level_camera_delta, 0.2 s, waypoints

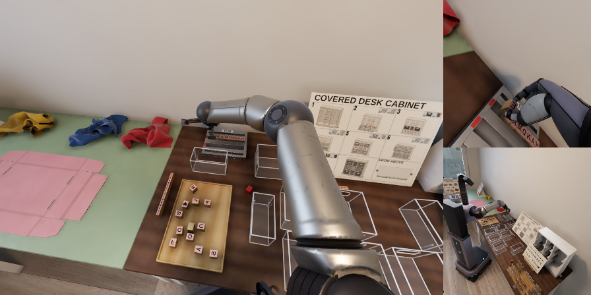R -42 543 570, 1 100 3, 15 -3 99, 9, tips 13 24 105, 13 54 105, 5 37 53, -8 36 47. Base. Head -20 49. Camera 611, 0 76 65, 100 0 0

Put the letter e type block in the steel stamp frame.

R498521503501499500491t501512497i502489497m500500500r500500500 B500500500 E501500
